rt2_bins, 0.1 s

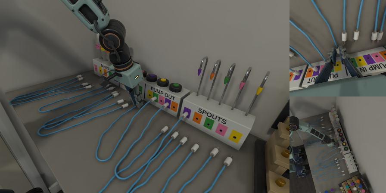R 582 -70 895, 37 0 -93, 0 100 0, 12. Base. Camera 220 -419 1227, 65 56 -52, 68 -74 6

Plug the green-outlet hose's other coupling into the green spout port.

0 128 128 136 128 128 128 255 128 128 128
